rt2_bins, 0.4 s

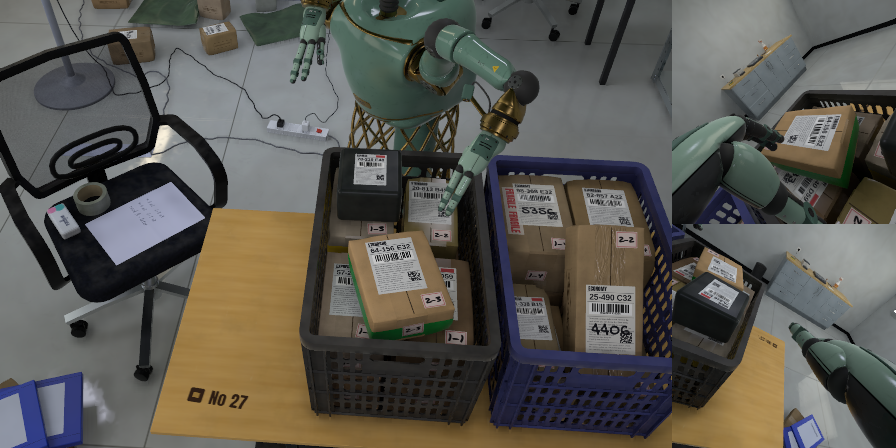R 315 64 399, -1 18 -98, 92 39 6, 23, tips 47 87 62, 22 118 85, 3 129 86. L 366 484 379, 19 -16 -97, -92 -37 -12, 81, tips 13 10 103, 18 -89 104, 3 -90 105. Camera 1054 954 1160, -45 -51 -73, -75 66 0

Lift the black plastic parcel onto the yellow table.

0 119 138 109 139 111 178 183 128 128 128 128 128 128 128 128 128 165 166 111 119 116 186 0 128 128 128 128 128 128 128 128 128
